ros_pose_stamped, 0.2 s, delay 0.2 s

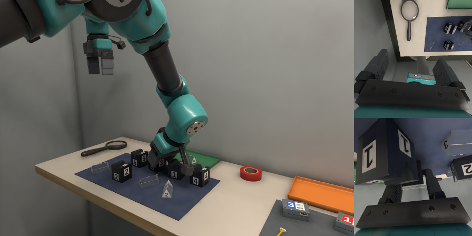R 686 4 41, 0 62 -78, -100 0 0, 49. L 643 273 298, 0 0 -100, 0 -100 0, 94. Camera 270 -516 316, 67 71 -22, 73 -68 0
right_pose: {position: {x: 0.6859, y: 0.0036, z: 0.0414}, orientation: {x: -0.667, y: 0.670, z: 0.232, w: 0.231}}
right_gripper: {position: 0.0490}
left_pose: {position: {x: 0.6425, y: 0.2730, z: 0.2976}, orientation: {x: 1.000, y: -0.001, z: 0.000, w: 0.001}}
left_gripper: {position: 0.0940}

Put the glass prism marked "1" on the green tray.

right_pose: {position: {x: 0.6861, y: 0.0034, z: 0.0705}, orientation: {x: -0.667, y: 0.670, z: 0.232, w: 0.231}}
right_gripper: {position: 0.0440}
